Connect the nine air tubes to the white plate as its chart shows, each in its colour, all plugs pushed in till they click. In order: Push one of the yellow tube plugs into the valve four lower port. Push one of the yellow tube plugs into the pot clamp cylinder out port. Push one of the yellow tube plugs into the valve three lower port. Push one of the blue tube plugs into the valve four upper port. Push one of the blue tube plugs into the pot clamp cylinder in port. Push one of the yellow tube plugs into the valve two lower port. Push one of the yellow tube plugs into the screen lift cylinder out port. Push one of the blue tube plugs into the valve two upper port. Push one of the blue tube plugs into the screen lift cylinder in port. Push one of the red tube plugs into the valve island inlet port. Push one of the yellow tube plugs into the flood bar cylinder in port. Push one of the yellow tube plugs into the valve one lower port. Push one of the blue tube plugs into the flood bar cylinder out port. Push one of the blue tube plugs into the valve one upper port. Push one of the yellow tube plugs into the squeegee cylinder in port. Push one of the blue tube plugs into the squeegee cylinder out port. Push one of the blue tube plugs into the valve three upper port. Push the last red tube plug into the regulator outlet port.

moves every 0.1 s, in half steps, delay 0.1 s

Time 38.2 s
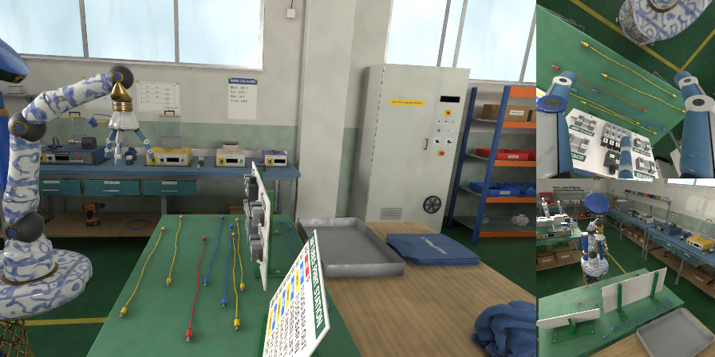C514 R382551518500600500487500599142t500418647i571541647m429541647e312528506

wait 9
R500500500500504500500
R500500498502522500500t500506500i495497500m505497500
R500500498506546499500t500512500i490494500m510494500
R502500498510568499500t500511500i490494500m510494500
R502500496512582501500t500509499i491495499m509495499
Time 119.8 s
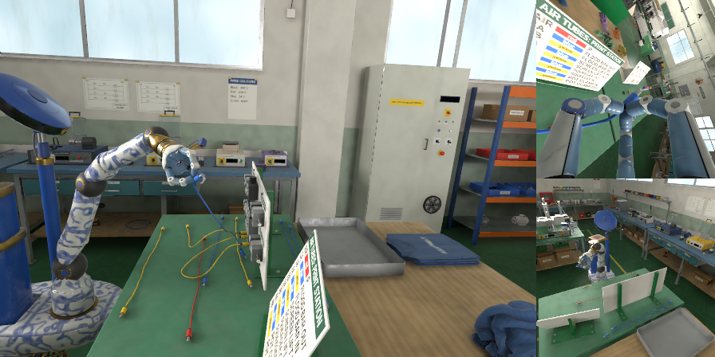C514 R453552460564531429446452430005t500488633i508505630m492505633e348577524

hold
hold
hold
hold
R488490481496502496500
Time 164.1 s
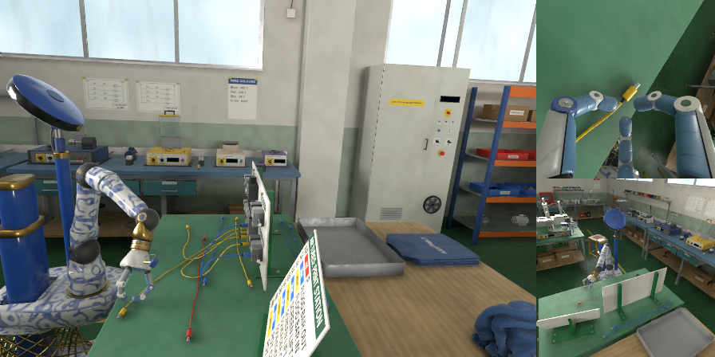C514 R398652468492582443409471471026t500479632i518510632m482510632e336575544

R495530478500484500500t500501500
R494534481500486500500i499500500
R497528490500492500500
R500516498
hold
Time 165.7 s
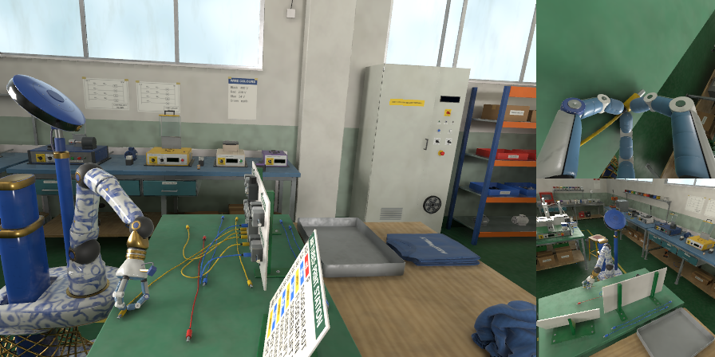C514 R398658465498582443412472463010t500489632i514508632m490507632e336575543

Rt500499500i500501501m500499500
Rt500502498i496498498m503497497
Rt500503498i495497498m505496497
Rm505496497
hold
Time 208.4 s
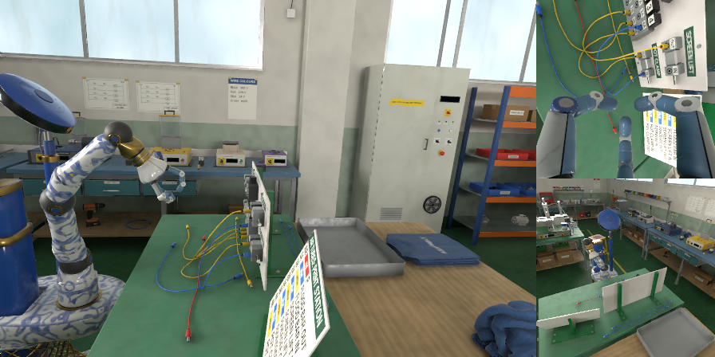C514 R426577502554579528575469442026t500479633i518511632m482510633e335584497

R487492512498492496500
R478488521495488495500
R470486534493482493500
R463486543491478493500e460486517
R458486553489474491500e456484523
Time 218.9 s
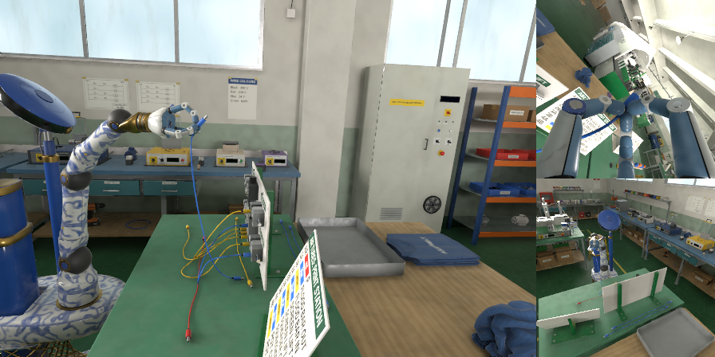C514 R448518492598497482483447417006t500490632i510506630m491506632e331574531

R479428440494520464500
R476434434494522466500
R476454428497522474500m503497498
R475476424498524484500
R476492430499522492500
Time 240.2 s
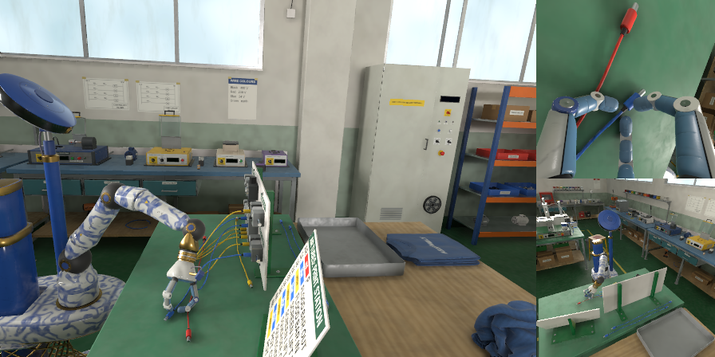C514 R433657465486582445405473483024t500480632i518510632m483510632e367588526

Rt500504501i496498500m504497500
hold
Rt500505500i496498500m504497500
Rt500505500i496497500m504497500
R496508498498500504500i496497500m504497500
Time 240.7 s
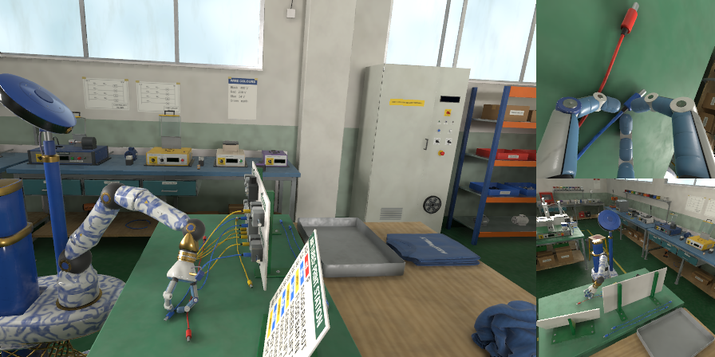C514 R434658465487583445405473483016t500484633i514508632m487508632e367588526

Rt500504500i501500500m504497500
Rt500504500i500501500m504497500
Rt500504500m504497500
Rt500504500m499500500
Rt500501499i498499499m502498498
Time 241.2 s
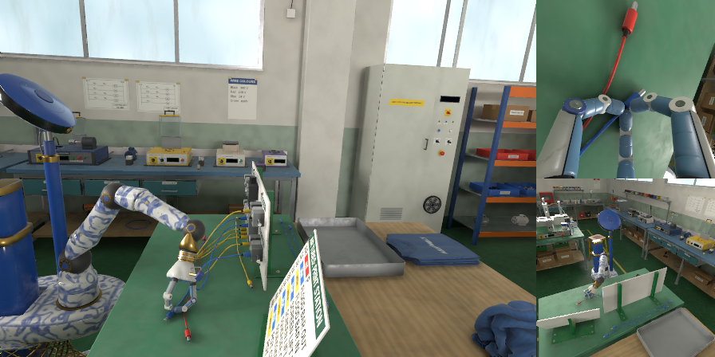C514 R433658465486582445405472483008t500490632i514507632m492505633e367588526

Rt500503498i495497497m505496496
hold
Ri495497498
Rt500504498i495497498m506496496
Rt500504497m507495495
Rt500505497i495497498
R500504498i495497498m508495494
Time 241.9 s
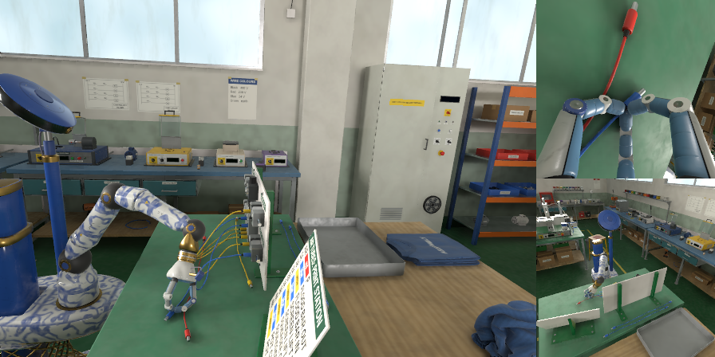C514 R433658465486582445405472483006t500490632i511506630m492505633e367589526

R502490502500496502500
R507470507502488504500i498499500m507495495
R517450524506468503500t500503498i501501501m505495496
R529440539509450505500t500502499i502501502m504496497
R534434548509440505500
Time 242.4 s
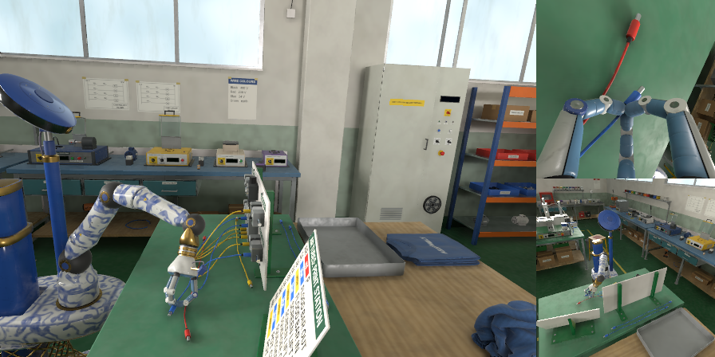C514 R435652467491583445409471472002t500491632i507504629m493506633e364587527

R536436548507436505500i501501501
R536434548502436504500t500503498
R536436548498436502500
R536436548494436501500
R536436548490436501500
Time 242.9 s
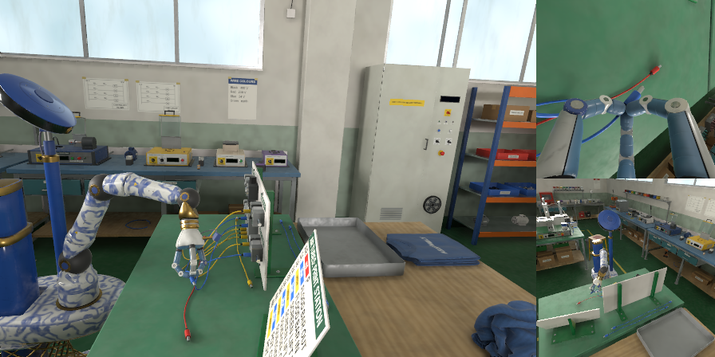C514 R445635481517585451441469426003t500491632i508505630m493506633e355581529

R536436550486436500500
R536438548484436498500
R536436548480438498500
R536436548475440497500
R536438548471442495500
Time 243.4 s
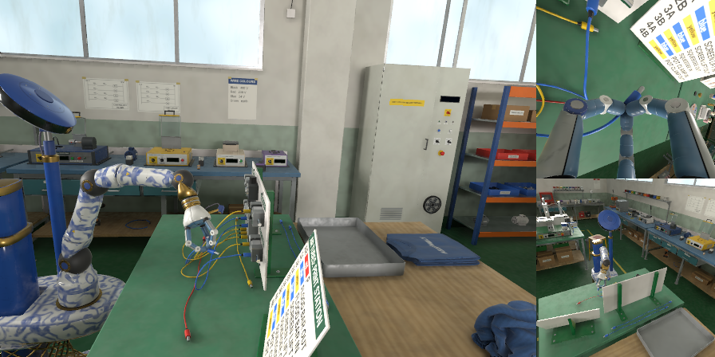C514 R456618494545579458491457410003t500491632i508505630m493506633e347578531

R538438548469444494500
R544440549465444494500
R547444545463448492500
R548466533471462493500
R544486519481478496500
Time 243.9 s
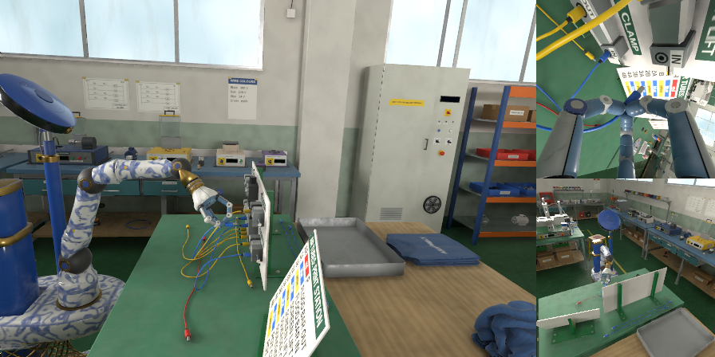C514 R467601507568565465530432433003t500491632i508505630m493506633e345577532

R533498510490488497500
R519500506496494496500t500502499m504496497
Ri501501501
R504500500500498498500
hold
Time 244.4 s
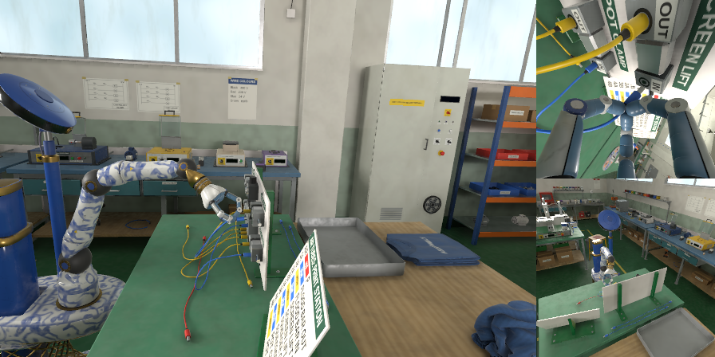C514 R475599510574559468535425443003t500490633i508505630m493506633e349578532

R500500500
hold
hold
hold
R502498500499506510500
R502498502498512516500
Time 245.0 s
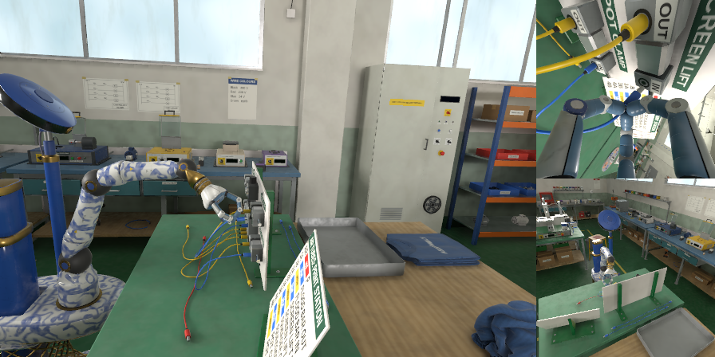C514 R475599510574559468535425444004t500490633i509505630m493506633e349578532

R504500502498514518500
R502498502498514516500
R502500500497510510500
R502500502499506506500
hold
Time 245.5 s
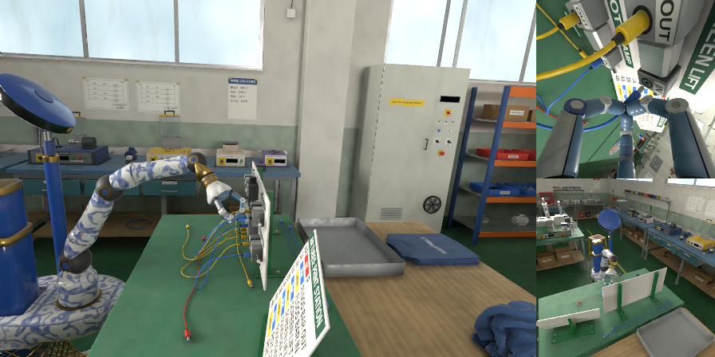C514 R476599510561568460539430441004t500490633i509505630m493506633e360583533

hold
hold
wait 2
R504498502
R510498503
R516500500
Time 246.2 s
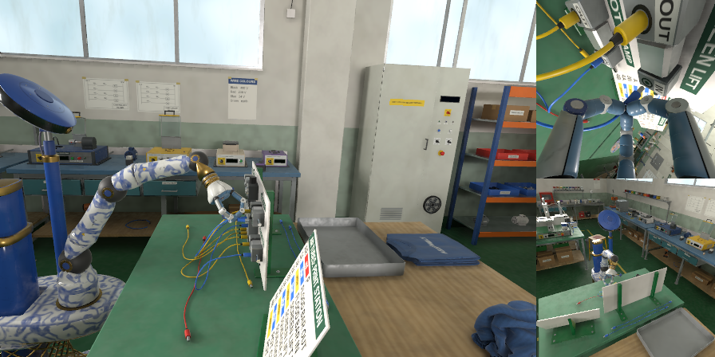C514 R476599510560569459540430441004t500490633i509505630m493506633e362584533

R516502496
R512502499
R510498501
R510500503
Ri500500501
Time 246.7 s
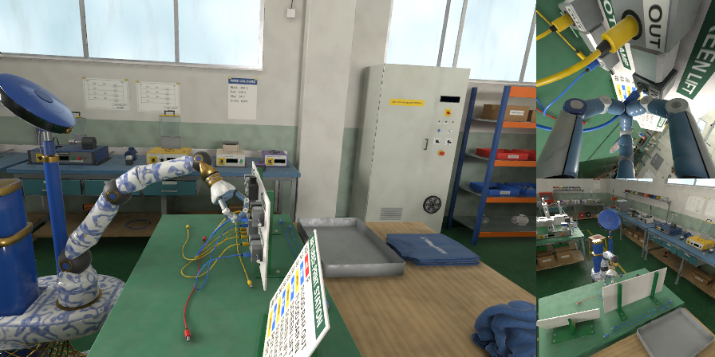C514 R478599510560569459540430441004t500490633i509505630m492505633e366587533

Rt500504498
hold
hold
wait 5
R500504496e491494491
R489504495e481486490
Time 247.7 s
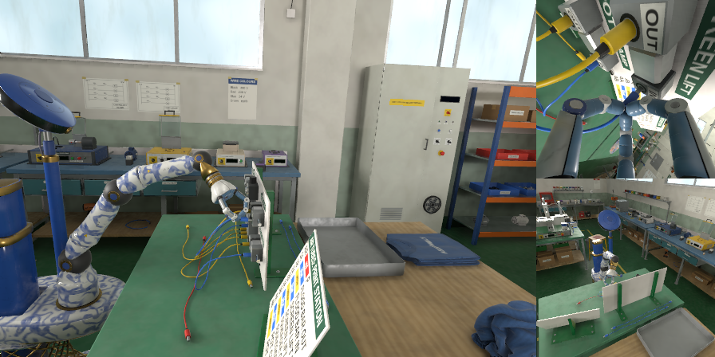C514 R479599511560569459540430441004t500490633i508505630m492505633e366587534

R483502496
R482500498t500503499i501500501
R488500499
R492498499
hold
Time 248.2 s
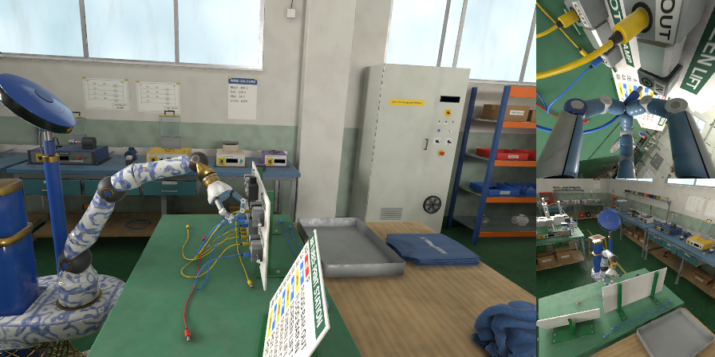C514 R475599510560568459540430441003t500491633i509505631m493506634e361584532

hold
hold
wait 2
R508500503499498494500
R515500504501498490500
R516500500501498492500
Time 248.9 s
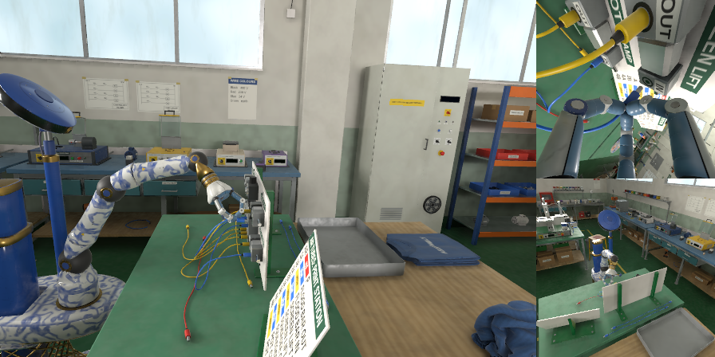C514 R476599510561568459539429441003t500491633i509505631m493506634e360584532

R516502496
R516502496
R514500500
hold
hold
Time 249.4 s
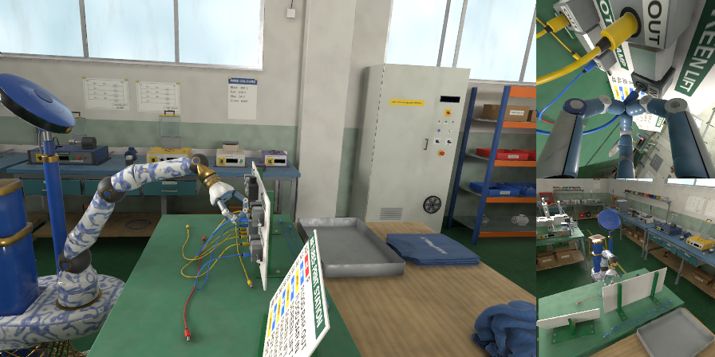C514 R479599510564566460537428441004t500490633i508505630m492506634e362585532

R510504499t500505498i499500500m506496496
hold
hold
R502504498
R492504497
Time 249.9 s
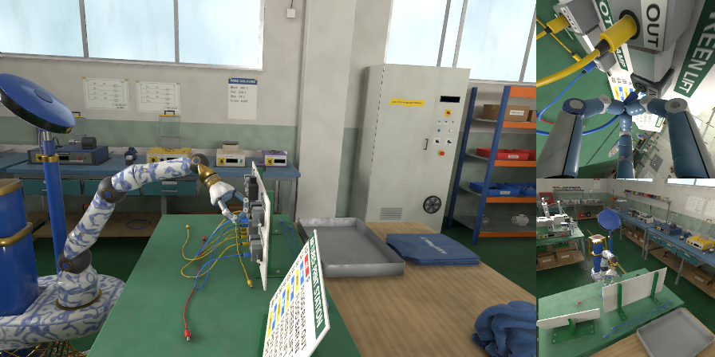C514 R479599510564566460537428441005t500489633i509505631m491505634e362585532

R485502496
R484500498
R488500497t500503498i501500500
R494500499
R496498500
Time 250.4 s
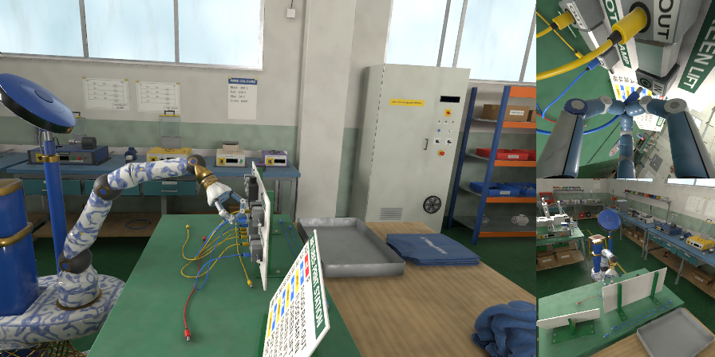C514 R476600509564565460537428441003t500491633i508505631m492506634e358582532

R498498500
hold
hold
hold
R505496505500498500500
R511494511500494502500
